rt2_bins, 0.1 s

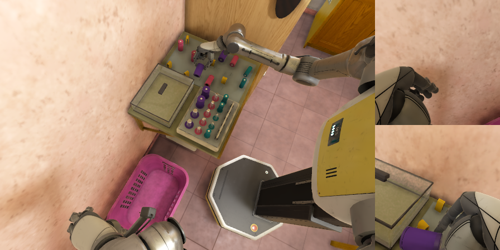R 574 -418 94, 7 31 -95, 100 -6 5, 18, tips 15 26 134, 17 73 135, 7 47 71, -11 44 63. L 579 344 380, 0 0 -100, -100 0 0, 104, tips 9 10 133, 25 -112 135, 6 -113 135, -11 -113 131. Base. Camera 426 245 950, 10 -36 -93, -93 -35 3

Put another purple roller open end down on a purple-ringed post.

0 126 137 139 114 126 132 248 128 128 128 128 128 128 128 128 127 128 128 127 128 128 128 128 128 128 0 128 128 128 128 128 128 128 128 128 128 128 128 128 128 128
